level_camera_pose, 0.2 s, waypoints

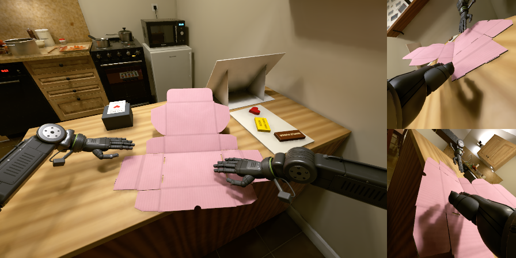R 147 468 290, -15 99 8, -88 -17 45, 38, tips 44 74 62, 22 121 81, 3 128 86, -15 121 82, -32 104 71. L -309 471 396, 24 97 8, -90 26 -35, 38, tips 44 -74 63, 23 -121 81, 4 -129 86, -15 -123 81, -33 -104 71. Base. Head -4 39. Camera 1315, 0 63 78, 100 0 0
R537617323485599508412483545038t500500500i500500500m500500500r500500500l500500500 L423618349524597508410526465038t500500500i500500500m500500500r500500500l500500500 B500500500 E500500

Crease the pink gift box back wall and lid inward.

R536623318482598508411480541038t500500501r500502496 L424623365532594514414535464039r500499499l500499499
